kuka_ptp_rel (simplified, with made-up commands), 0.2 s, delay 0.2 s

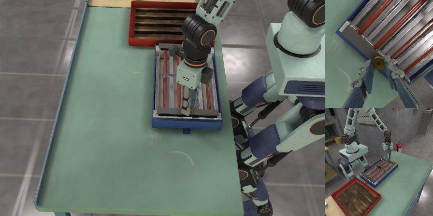R joints -23 25 9 121 -6 34 66, 377 208 79, 0 0 -100, -50 -87 0, 24. Torso joints 329. Base. Camera 476 982 941, -2 -66 -75, -100 -2 4

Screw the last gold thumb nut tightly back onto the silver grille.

PTP_REL {A1 -1.45, A2 -0.04, A3 -1.60, A4 -0.02, A5 1.07, A6 -0.02, A7 5.26}
GRIP(13.9)
